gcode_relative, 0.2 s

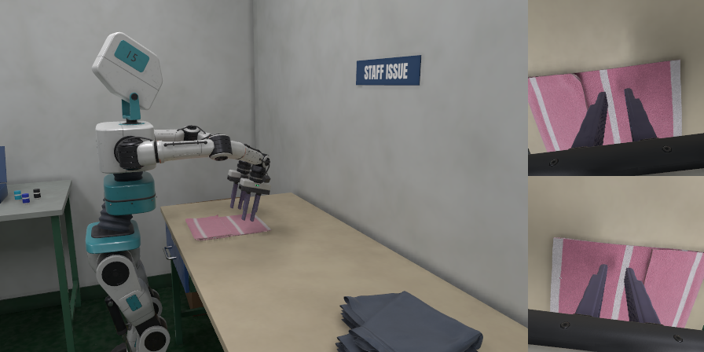R 519 -81 863, -24 1 -97, -97 1 24, 28. L 522 117 863, -24 0 -97, 97 -2 -24, 28. Base. Camera -21 -1814 1441, 33 92 -21, 94 -34 -2

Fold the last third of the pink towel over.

T1 G91 G1 X13.7 Y-4.5 Z6.0 A-0.1 B-2.6 C0.0 S27.7
T2 G91 G1 X13.9 Y3.4 Z6.0 A0.2 B-2.1 C0.0 S27.7
